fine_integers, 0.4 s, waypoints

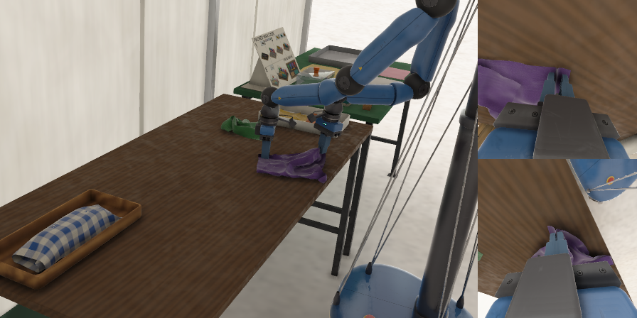R 385 12 847, 10 0 -99, -88 46 -9, 2. L 577 97 813, 0 0 -100, 25 -97 0, 14. Base. Camera -43 1965 1632, 33 -86 -40, -92 -39 7
38490,1239,84717,-15854,26045,-767,220,57735,9650,81330,31130,4015,3,1412,0,0,0

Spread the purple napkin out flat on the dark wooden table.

38539,1264,84717,-15861,26047,-771,464,57510,9924,81098,31131,4015,-4,710,0,-5,-3
